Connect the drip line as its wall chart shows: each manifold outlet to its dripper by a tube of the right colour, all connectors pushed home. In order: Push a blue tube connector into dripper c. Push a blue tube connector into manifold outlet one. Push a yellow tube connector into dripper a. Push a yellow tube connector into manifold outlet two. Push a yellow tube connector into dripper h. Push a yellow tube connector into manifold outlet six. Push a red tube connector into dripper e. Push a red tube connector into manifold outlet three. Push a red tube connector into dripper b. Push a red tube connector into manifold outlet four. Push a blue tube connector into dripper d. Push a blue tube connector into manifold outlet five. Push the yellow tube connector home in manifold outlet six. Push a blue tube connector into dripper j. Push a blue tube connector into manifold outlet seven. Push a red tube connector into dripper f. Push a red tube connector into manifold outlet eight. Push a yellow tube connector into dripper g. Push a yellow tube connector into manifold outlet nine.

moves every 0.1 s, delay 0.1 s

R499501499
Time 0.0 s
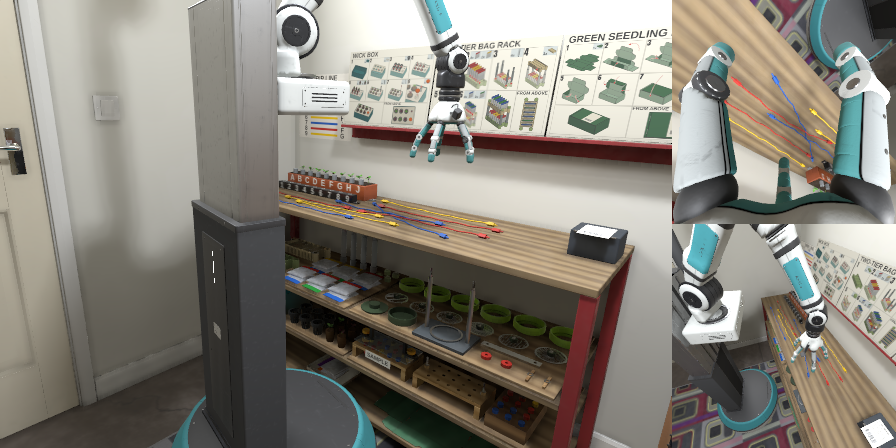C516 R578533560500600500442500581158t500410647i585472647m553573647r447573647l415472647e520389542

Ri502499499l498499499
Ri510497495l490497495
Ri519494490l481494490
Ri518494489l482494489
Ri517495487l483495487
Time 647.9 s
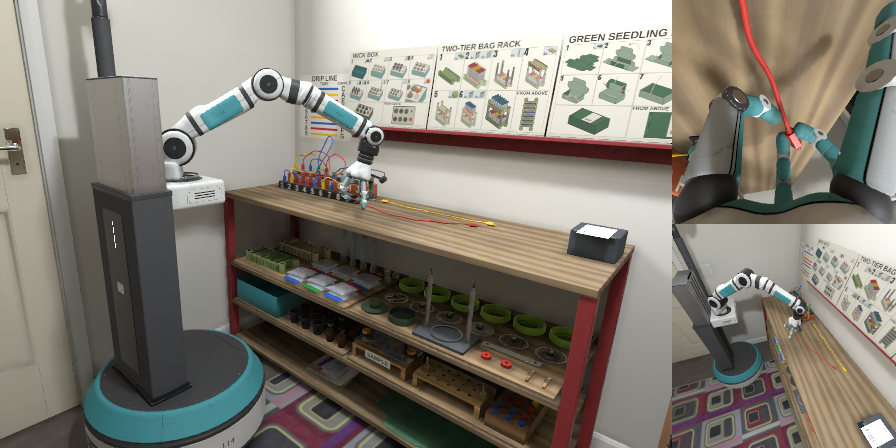C516 R514584639472596501404472503022t500481633i613463629m512515633r488515633l388464630e442484614

R495496497r512498495
R498499498501500501500
R500501499t500500499m487497493
hold
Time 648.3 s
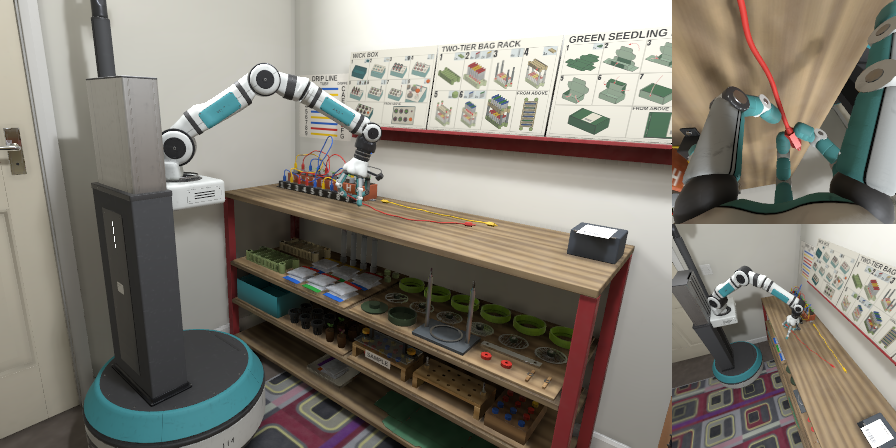C516 R512582639471596501404471503022t500481633i613463629m512515633r488515633l388464630e441482613

hold
Rr512498494
R498500500499500500500
R492498502498499500500m486498493
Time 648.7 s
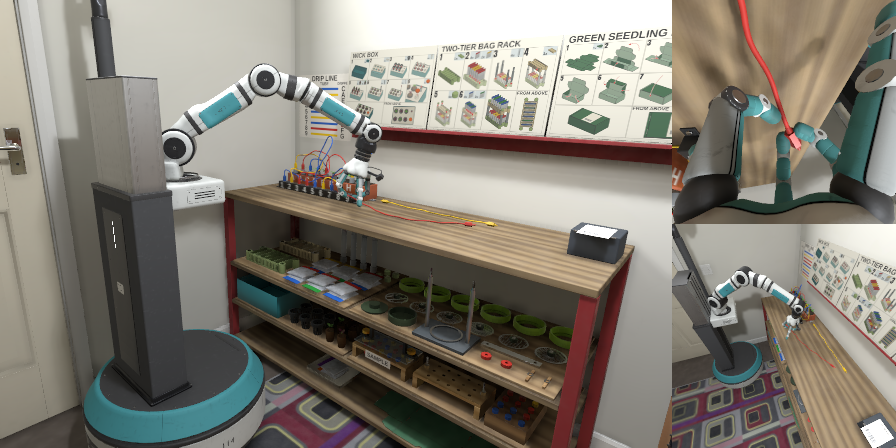C516 R512583639471596501404471503022t500481633i613463629m512515633r488515633l388464630e441482613

R483495505497498499500t500501500r513499495
R471491510495496497500
R461488513493494496500
R455487515491492494500m486498492
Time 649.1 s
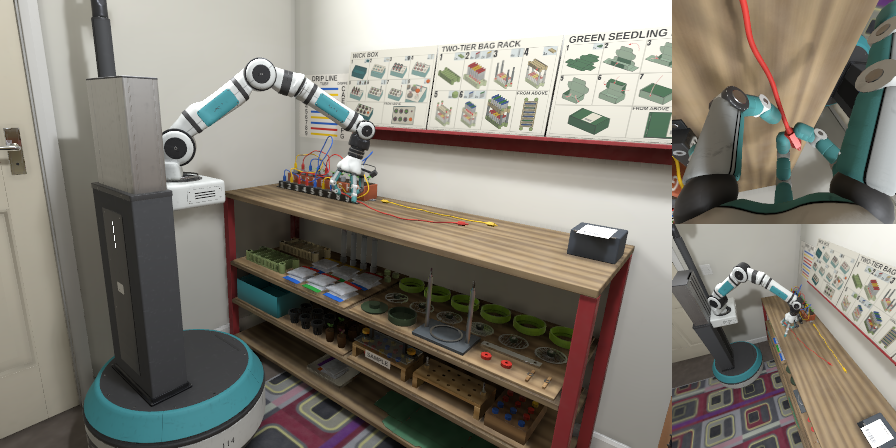C516 R502580642473596494404473500022t500481633i613463629m512515633r488515633l388464630e432473616

R453488516491491492500r513499494
R452488516492489490500m485498492
R452487516493488489500r514499494
R452487517494487487500
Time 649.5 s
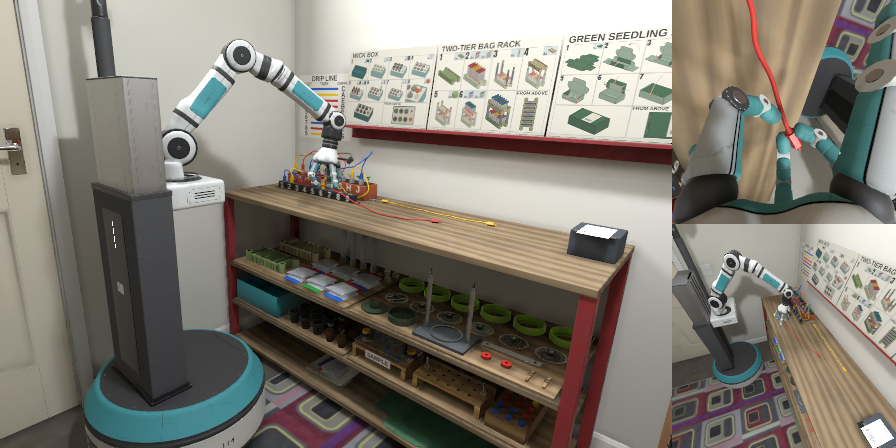C516 R482574650489597478402486488022t500481633i613463629m512515632r488515632l388464630e412459619

R452487517496485486500
R452487517498483485500
R454487517501483484500
R455487518504482484500
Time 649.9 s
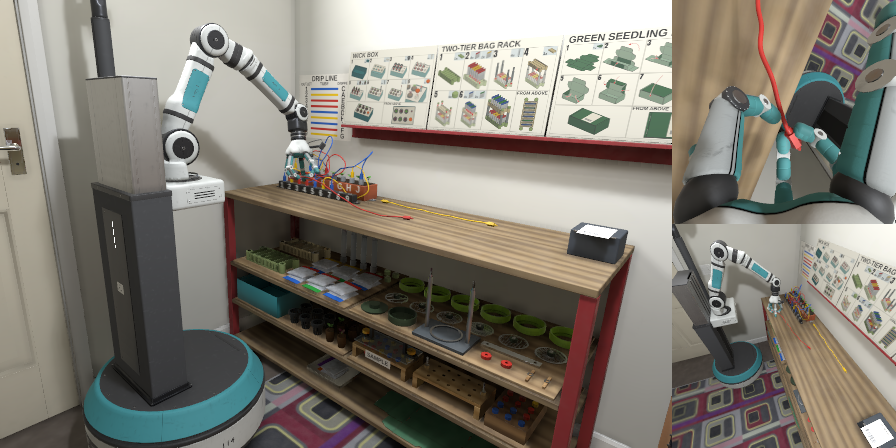C516 R462568658517595473406507466022t500481633i613463629m512515632r488515632l388464630e390450614

R457487519506481484500m484498492
R461486520508481484500t500500499r515499494
R468486523511482485500
R479485526513483486500
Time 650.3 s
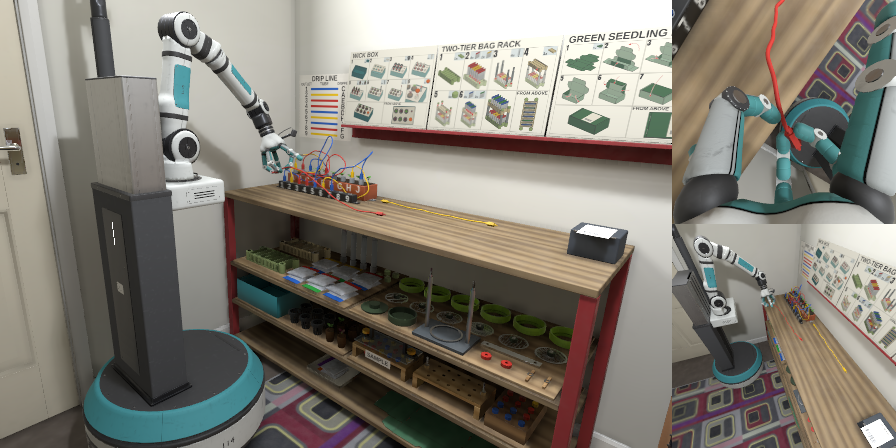C516 R445561669546588491425533443022t500481632i613463629m512515632r488515632l388464630e374447600

R492485529514486486500
R509486531514490487500l499499499
R524489531513494489500t500501500
R535492529511497491500m483498492r515500494
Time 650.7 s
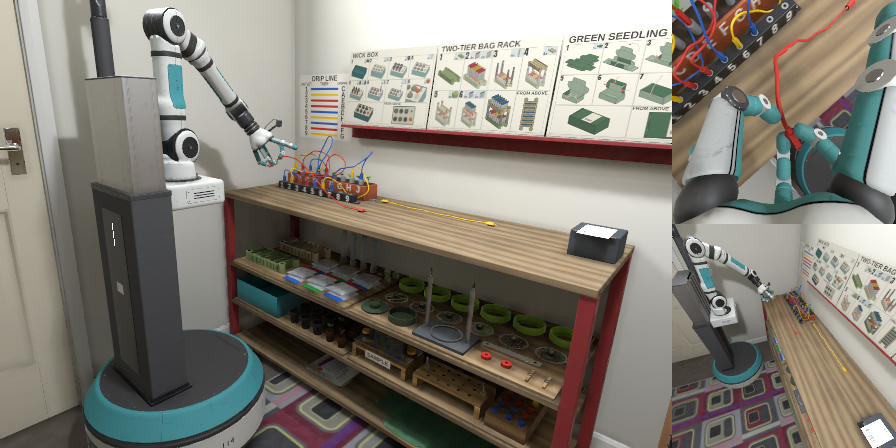C516 R445555683563576517446558440022t500481632i613463629m512515632r488515632l388464630e373447597

R541495528510500491500
R544497527508501491500
R544498527507500491500r516500494
R543499528507500491500m483498492
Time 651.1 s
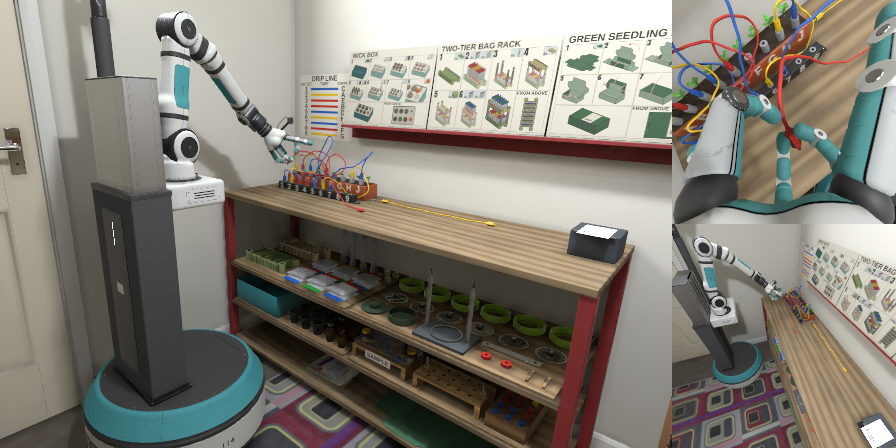C516 R463552696572564526455572447022t500482632i613463629m512515633r488515633l387463629e381448610

R542500530507500490500
R541502532507499489500
R540503533507498488500
R539504534508497487500m482498492
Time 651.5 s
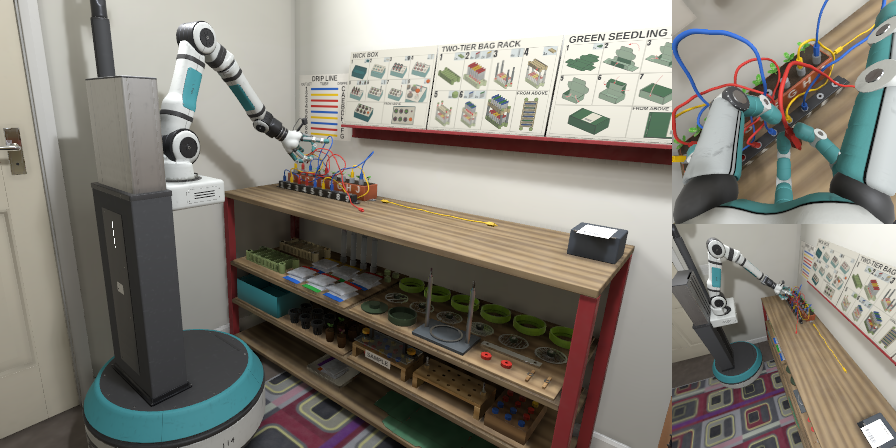C516 R480552710580551533466582454022t500482632i613463629m512515633r488515633l387463629e391454625

R537506534510496486500
R535509532512494486500m482498491r516499493
R532512528513493487500t500499500
R527515522511493490500m482497491
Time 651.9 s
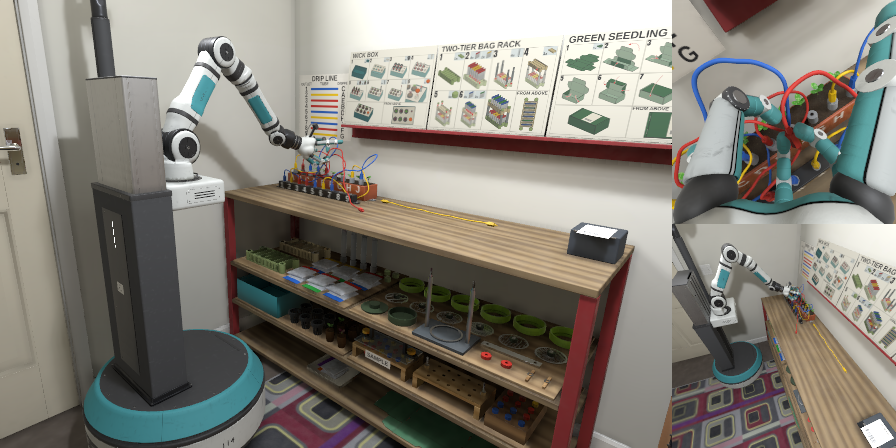C516 R496554725585530544486592465022t500482632i613463629m512516633r488516633l387463629e404464639

R520515514508495493500
R513512506504497496500m482497490
R507508501502499498500
Rr517499492
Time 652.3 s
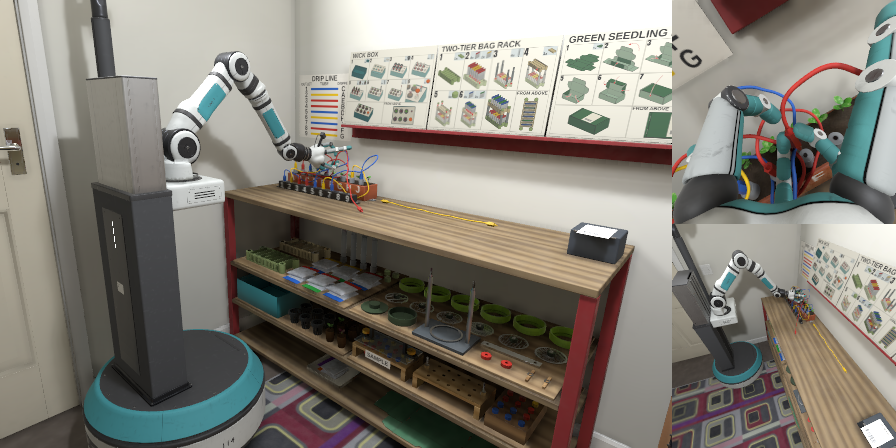C516 R503559731583518552496596473022t500481632i613463629m512515633r488515633l387463629e410471644

Rl500501500
hold
Rt500500501
R501501499
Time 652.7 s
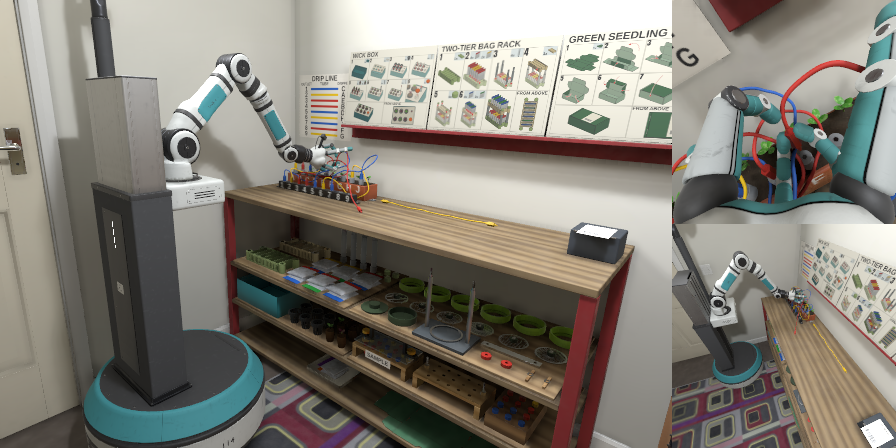C516 R503560731583518552496596473022t500481632i613463629m512515633r488515633l387463629e411471644

Rl501501500
hold
Rm481498489
Rl502501502
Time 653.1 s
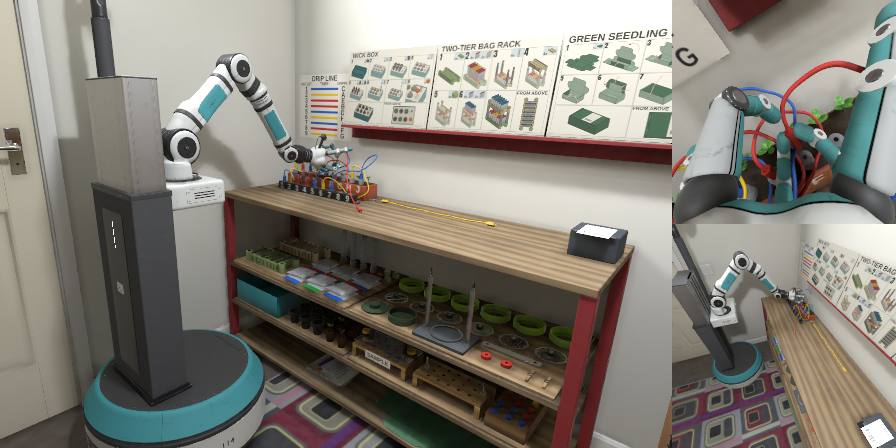C516 R503560731583518552496596473022t500481633i613463629m512515633r488515633l387464629e411471644

Rr518499492l502501502
hold
Rt500501500l501500502
Rl501500502
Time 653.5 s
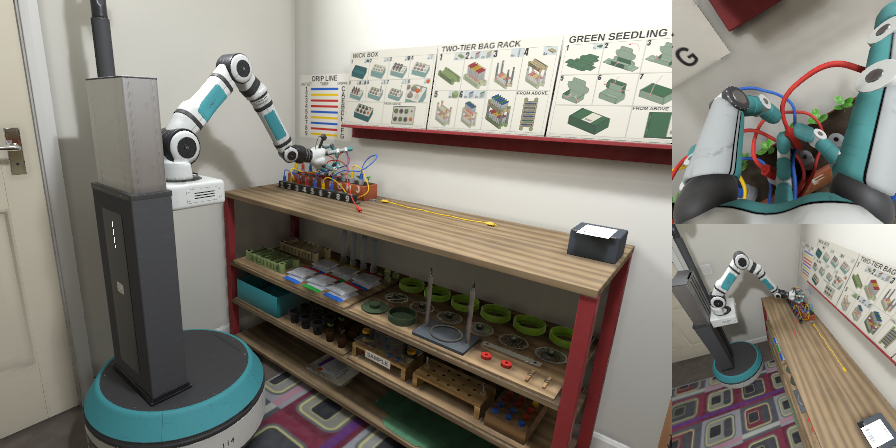C516 R503560731583518552497596473022t500481633i613463629m512515633r488515633l388464630e411471644

Rl500500501
Rt500500499
hold
Rl499499499
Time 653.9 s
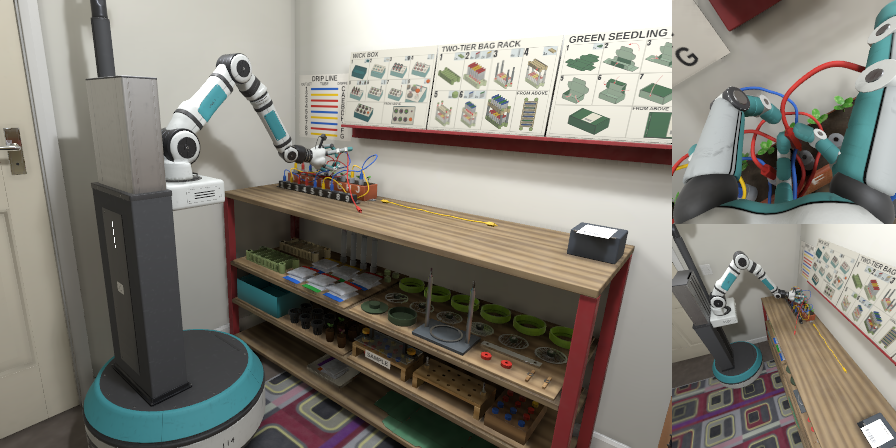C516 R503560731583518552497596473022t500482633i613463629m511515633r488515633l388464630e411471644

Rr518498492
Rr518498491l499499498
hold
Rl499499498
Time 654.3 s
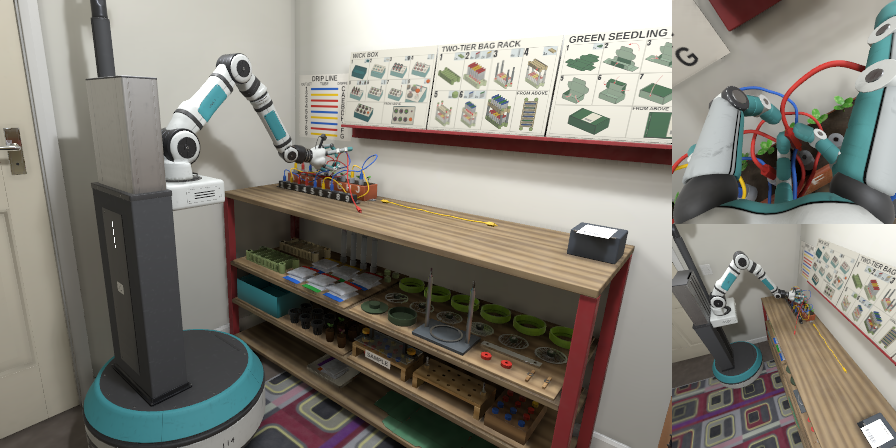C516 R503560731583518552497596473022t500482632i613463629m511515633r488515633l388464630e411471644

hold
Rr519498491l497499496
R501502498t500500501l496499496
R500506498m480497489l496499495
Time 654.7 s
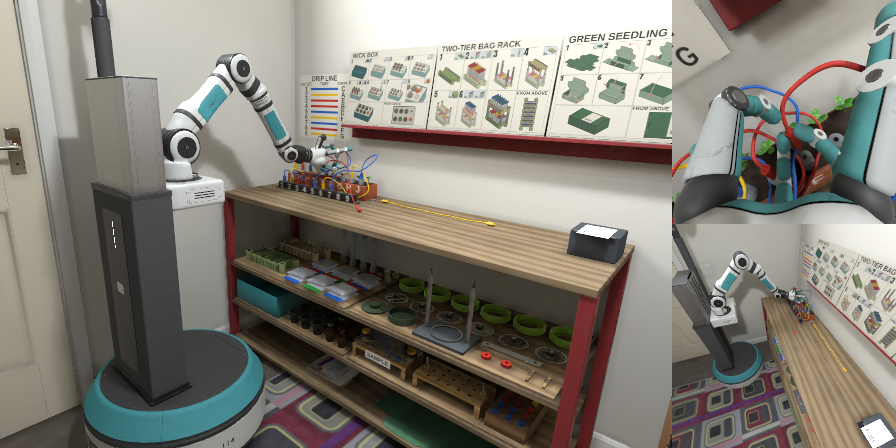C516 R503560731583518552497596473022t500482632i613463629m512515633r488515633l389464631e411472644

R500510498l496499495
R499512498l496499494
R499511498l496499494
R499509498l495500494
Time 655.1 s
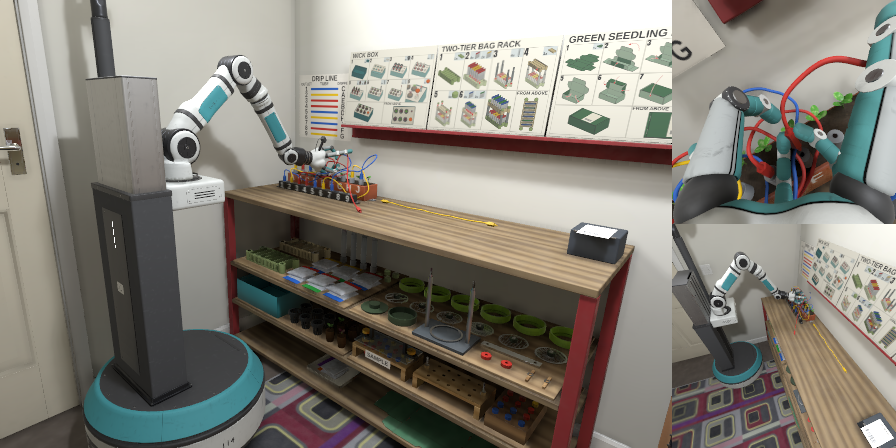C516 R503563731584517552496596474022t500481633i613463629m512515633r489515633l389462630e412473646

R499508498l495501493
R499508498l493501492
R499507498t500500499l492501491
Rl492502490
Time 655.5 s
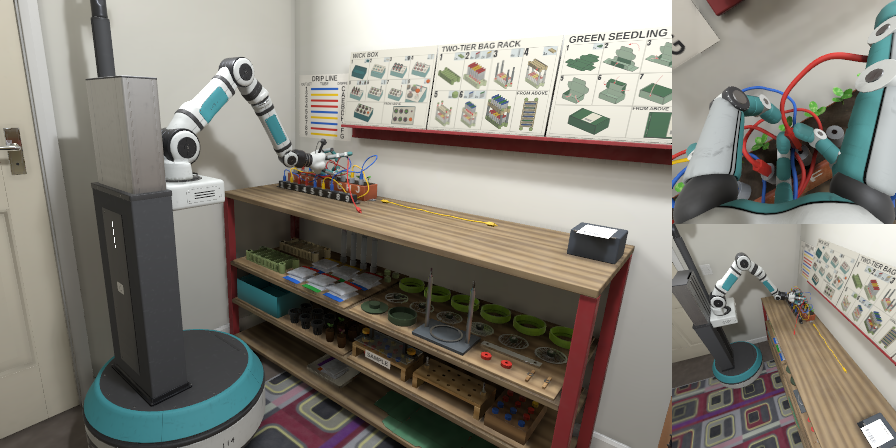C516 R503565731584517552496597474022t500481633i613463629m512515633r489515632l387461629e413474647

Rr519499491l492502490
Rl492502490
Rl492502490
Rl493501490
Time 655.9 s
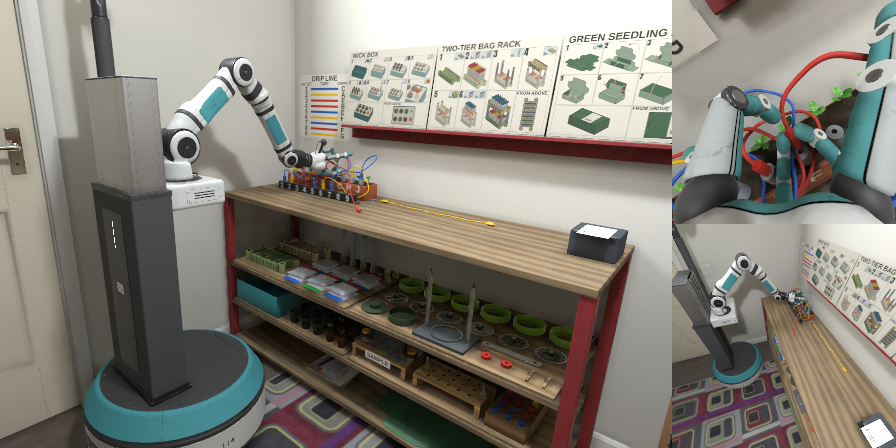C516 R503565731584518552496597474022t500481632i613463629m512515633r489515632l384462625e412474647

R498503498m479498488l493501490
R498500498l494501491
R498496498l494501491
R499493498r520499491l495501492
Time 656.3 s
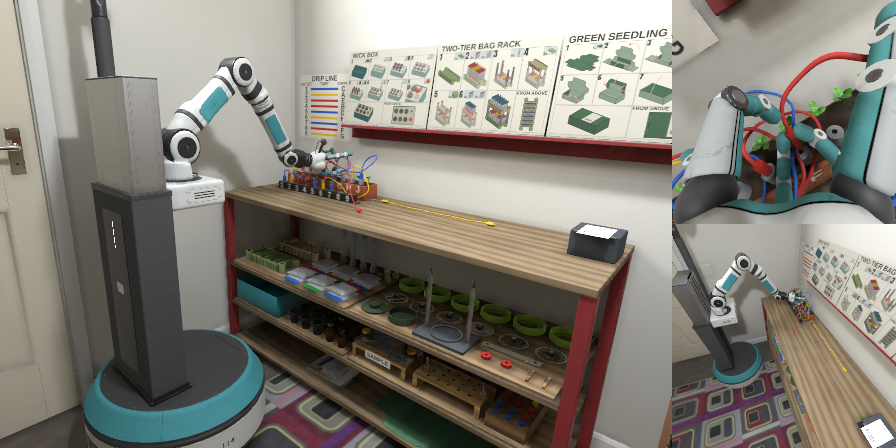C516 R503564731584518552495596474022t500481632i613463629m511515633r489515632l381462623e412473646

R499493498t500500501l496501493
R500495498l497500494
Rl503499503
Rl506499506
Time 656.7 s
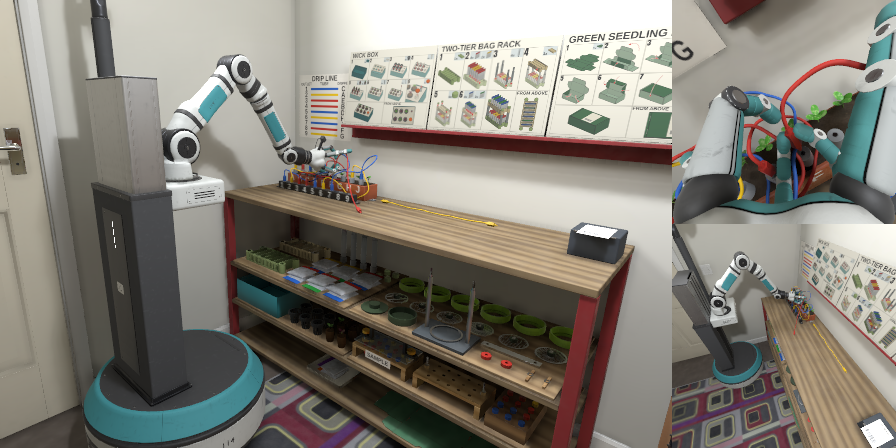C516 R503561731584518552496596473022t500481633i613463629m511515633r489515633l379464622e411472645

Rl507500507
R500500498l506500505
Rl505500504
Rl504500503
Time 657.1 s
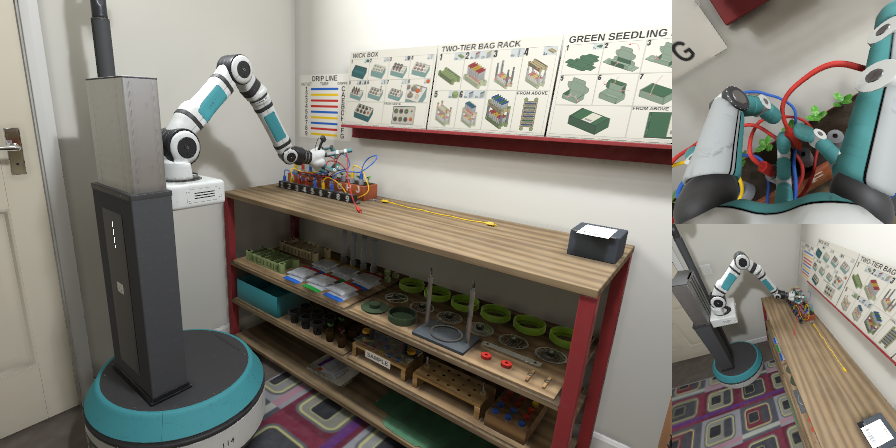C516 R502561731584518552497596473022t500481633i613463629m511515633r489515633l387463629e411472645

hold
hold
R501500499500500501500l501500501
R502499499500500503500
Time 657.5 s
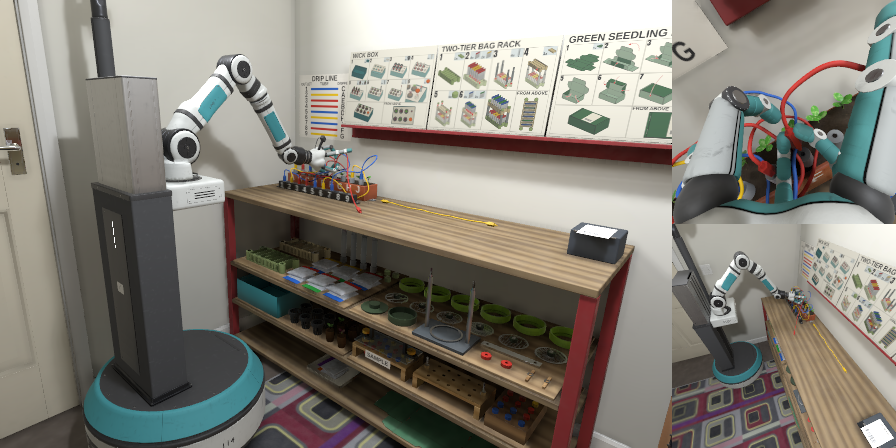C516 R502561731583518552497596473022t500481633i613463629m511515633r489515633l388463630e411472645

R503498499500501506500m478498488l500500501
R504498499500501508500r520499490
R504498499500501508500
R504498498499501508500l501500501
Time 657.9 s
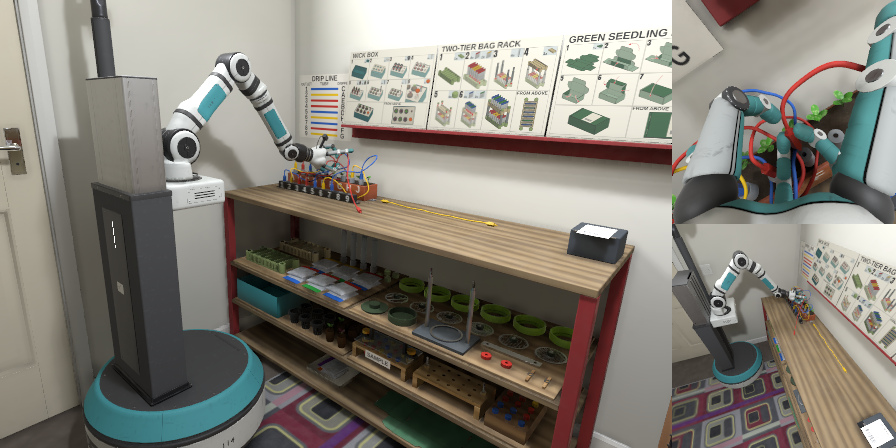C516 R504561731582525552488595473022t500481633i613463629m511515633r488515633l388464630e410470643

R503498499499501507500
R502499499500501504500
R501500499500500502500l499500499
R500501499500500501500m478497488l499500499
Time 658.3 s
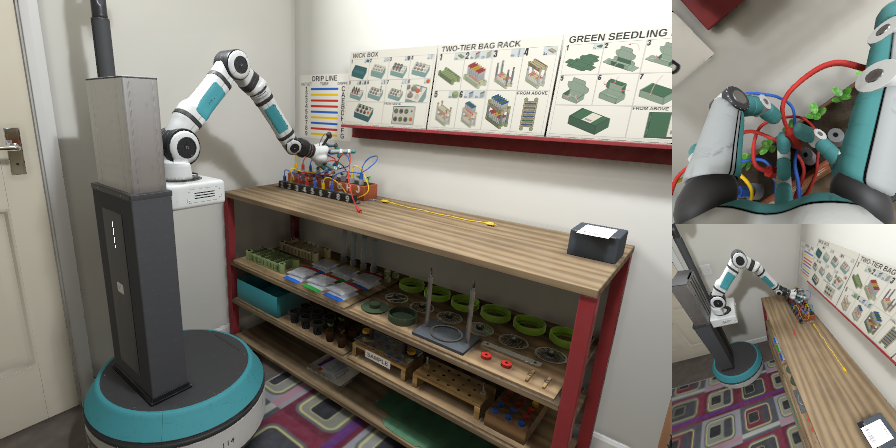C516 R505560731580532550480594472022t500482633i613463629m511515633r488515633l388463630e410469641

Rr521499490
R500501498l498499498
hold
R501500498t500500499
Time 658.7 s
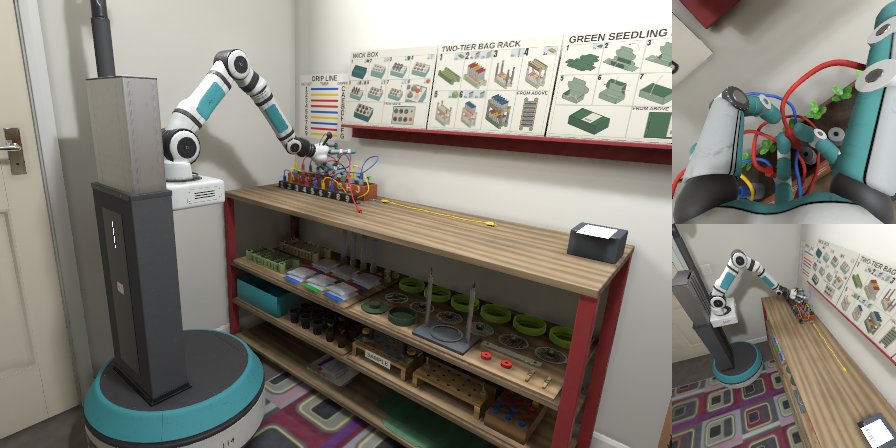C516 R505560731580533550479594472022t500481633i613463629m511515633r489516633l388464630e410469641

Rl499500499
hold
Rm478497487
hold
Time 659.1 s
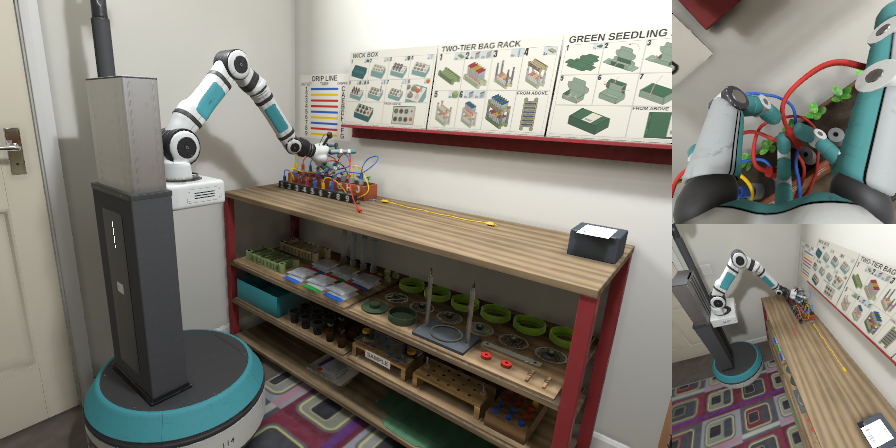C516 R505560731580533550479594472022t500482632i613463629m511515633r489516633l388464630e410469641

Rt500500501r521498489
hold
R500504498
R499512497
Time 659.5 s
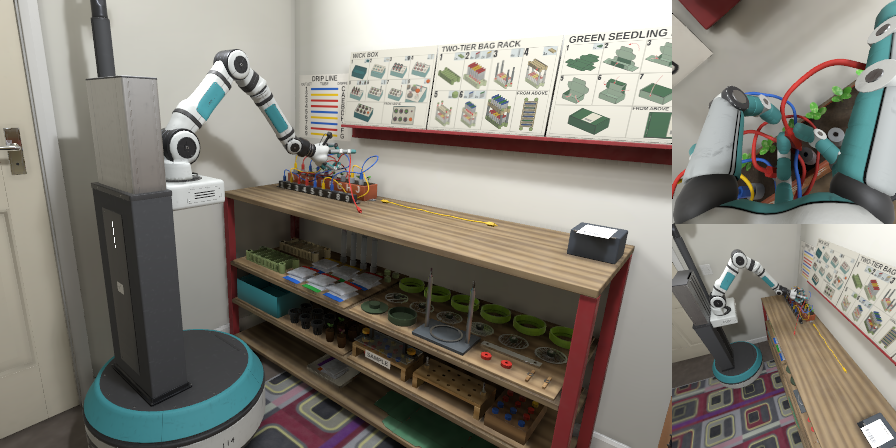C516 R505560731580533550479594472022t500482633i613463629m511515633r489516633l389464631e410469641

R498516497
R499512498
R500506498
R500505498l497500497
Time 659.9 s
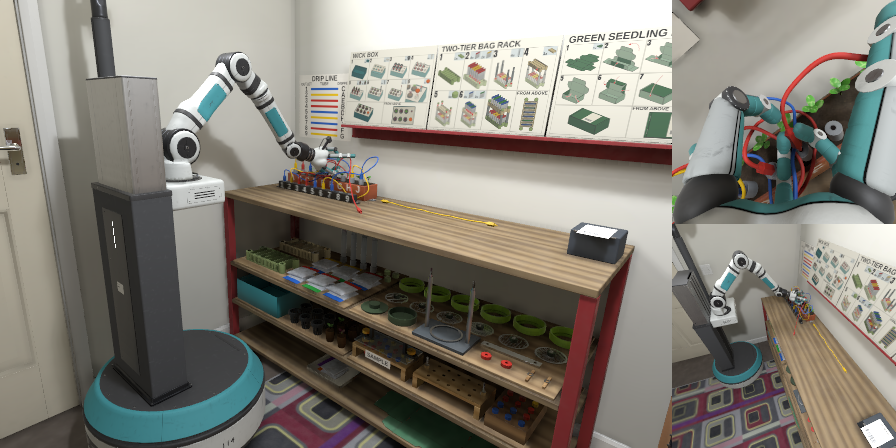C516 R504565731580532550479594473022t500482633i613463629m511515633r489515633l389463631e411471643

R500504498
Rl496500496
Rl495499495
Rl494499494
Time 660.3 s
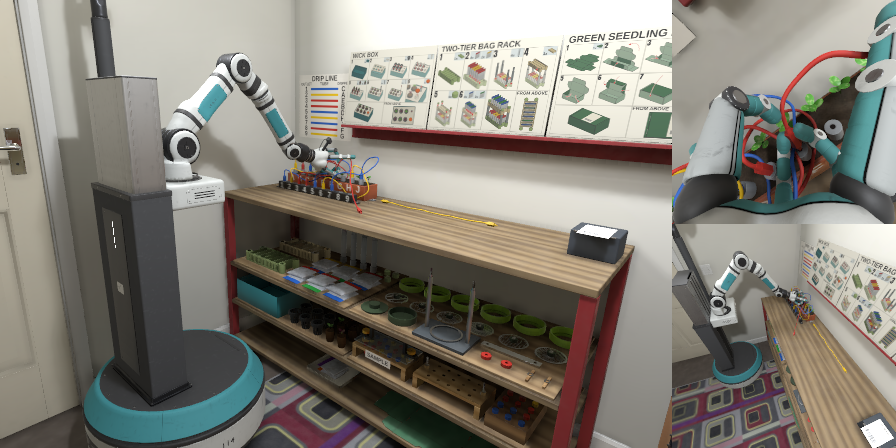C516 R504566731580532550479594473022t500482633i613463629m511515633r489515632l389463631e411471643

hold
R499503498l495500495
Rt500499500l496500495
R499503498499500501500
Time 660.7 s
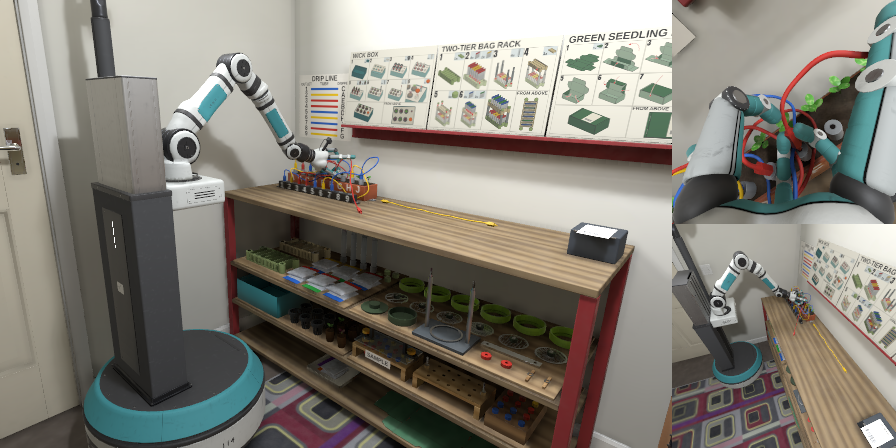C516 R504566731580532550479594473022t500481633i613463629m511515633r489515632l387463629e411471644

R498503497497500504500l496500495
R497503496496499506500m477497487l496500494
R497503496495499507500t500500501l495500494
R497504496495500507500r522499490l494500492
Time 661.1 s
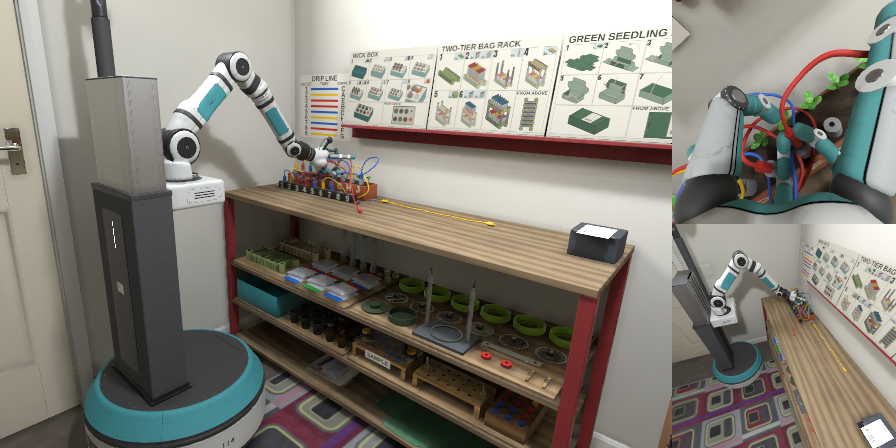C516 R504566731578539549473591470022t500481633i613463629m511515632r488515632l387463629e410469642

R496504496495500507500t500501500l493500492
R495505495495499507500l493500491
R495506495495499507500m478499488l493499491
R496506497495499506500l493499491
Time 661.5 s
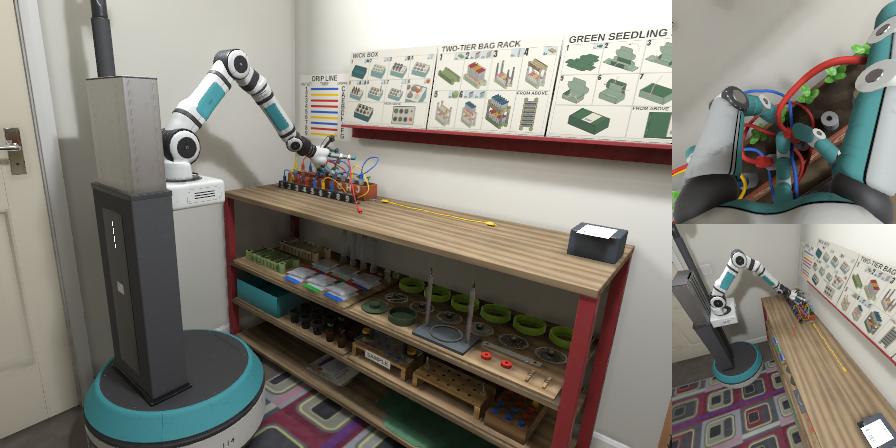C516 R503567730574548546465587465020t500481633i613463629m511514631r488514632l385463627e409468641

R497507498m478500489r523501490l493499491
R498508499l493500491
R500508499m478501490r523502490l494500491
R501507498m478501491l494500491
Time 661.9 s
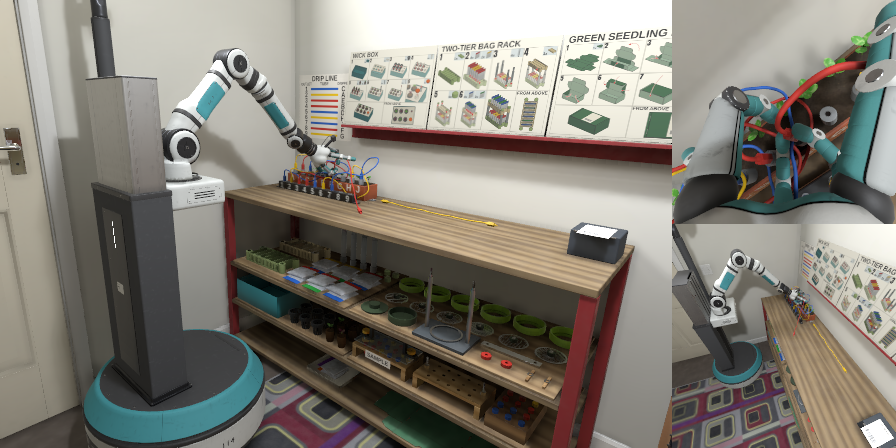C516 R503568731572554544461584462020t500481633i613463629m510513630r488514632l383461624e410468641

R500507496m478502492l494501492
R500507495r523503490l495501492
R499507496m478503492r524503490l495501493
R498507497l496501493
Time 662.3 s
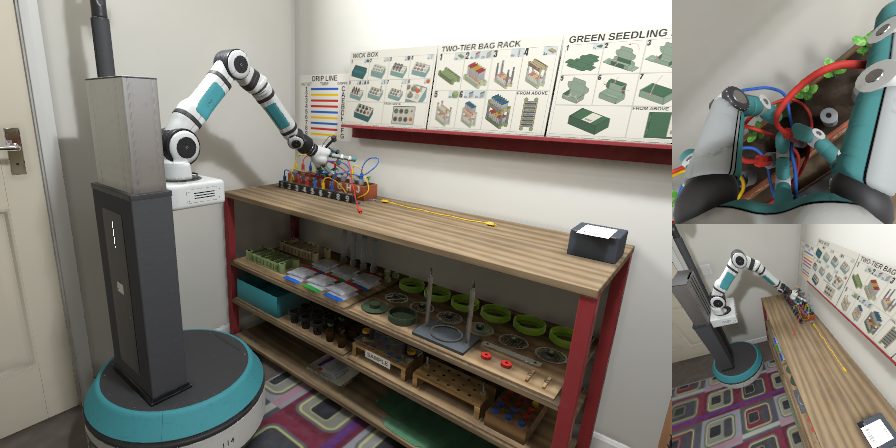C516 R503568731572554544461584462020t500481633i613463629m510513631r488514632l381462623e410468641

Rm479504492r524504490l496501494
Rm479504493l496501494
Rl496500494
Rm479505493r524505490l496500494
Rm479505494l496500494
R498505496m479506494l496500494
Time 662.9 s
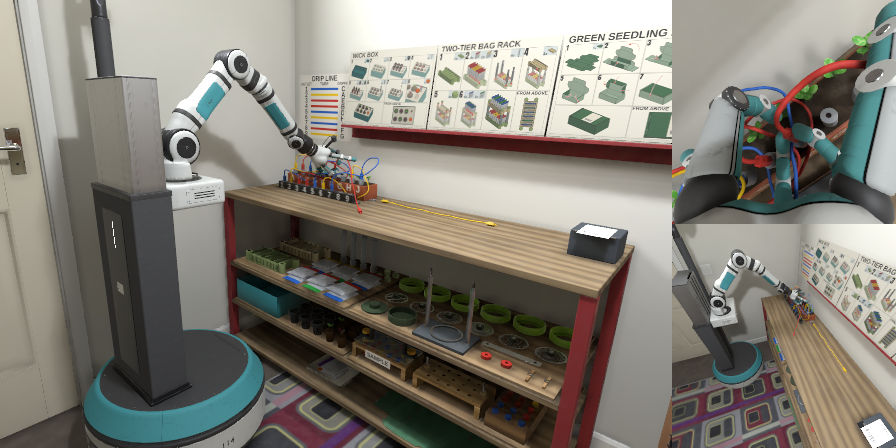C516 R503568731572554544461584462020t500481633i613463629m510514631r488514632l382462623e410469641

R497505495r525505491l496500494
R497505495m479506494r525505490l497500494
R497505495l497500494
R498506494l497501494
